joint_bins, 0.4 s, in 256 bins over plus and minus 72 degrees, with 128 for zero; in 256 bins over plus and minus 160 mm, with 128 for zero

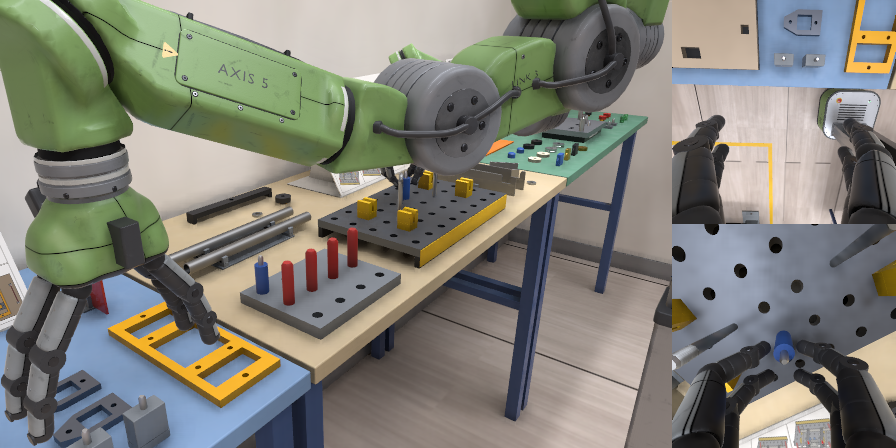R joints 10 6 29 71 132 132 61, 525 -275 945, 2 1 -100, 50 87 1, 28, tips 18 -22 147, 18 22 147, -18 19 146, -18 -19 146. L joints 66 -14 77 48 58 -145 82, 255 585 1053, 0 0 -100, 0 -100 0, 126, tips 18 74 147, 18 -74 147, -18 -74 147, -18 74 147. Torso joints 848. Base. Camera -111 759 1322, 58 -72 -38, -78 -63 -1

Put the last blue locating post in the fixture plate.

128 127 131 128 125 132 125 57 128 128 128 128 128 128 128 129 129 128 128 128 128 128 128 128 128 128 128 255 128 128 128 128 128 128 128 128 128 128 128 128 128 128 128 128
